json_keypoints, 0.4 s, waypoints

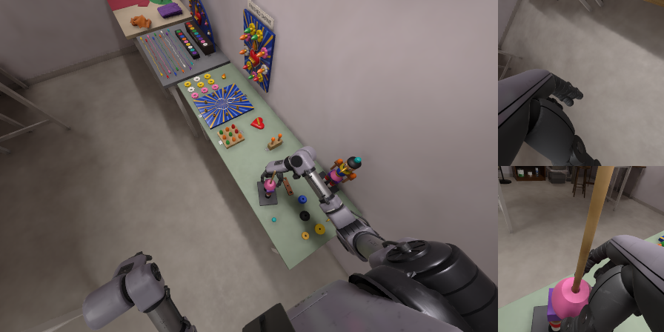R 390 -238 166, -30 29 -91, 75 66 -4, 36, tips 14 10 124, 23 78 126, 5 45 63, -12 42 56, -28 40 51. L 276 329 274, -34 28 -90, -93 1 36, 96, tips 15 12 123, 26 -105 124, 5 -106 125, -16 -106 122, -40 -102 103. Base. Head -28 66. Camera 213 -28 935, 36 -19 -91, -47 -88 0
{"right": {"points": [426.4, -272.5, 274.6, 369.3, -256.4, 166.6, 411.6, -219.1, 164.5], "thumb": [14.2, 10.0, 124.2], "index": [23.3, 78.2, 125.7], "middle": [5.0, 44.6, 62.6], "ring": [-11.7, 42.4, 56.0], "little": [-27.7, 40.0, 51.3]}, "left": {"points": [317.2, 295.5, 381.5, 221.9, 329.4, 294.7, 330.0, 327.7, 252.8], "thumb": [15.0, 12.0, 123.1], "index": [25.9, -105.5, 124.4], "middle": [5.0, -106.2, 125.3], "ring": [-16.1, -106.3, 121.7], "little": [-39.7, -102.0, 103.2]}, "base": [0.0, 0.0, 0.000], "head": [-0.487, 1.150]}

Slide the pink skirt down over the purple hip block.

{"right": {"points": [444.5, -290.6, 288.8, 383.2, -278.6, 181.0, 433.3, -233.7, 178.5], "thumb": [14.5, 2.3, 124.3], "index": [24.4, 87.3, 125.8], "middle": [5.0, 43.6, 67.6], "ring": [-11.7, 41.4, 60.0], "little": [-27.7, 38.5, 54.8]}, "left": {"points": [317.3, 295.4, 381.5, 222.0, 329.3, 294.7, 330.1, 327.7, 252.8]}}
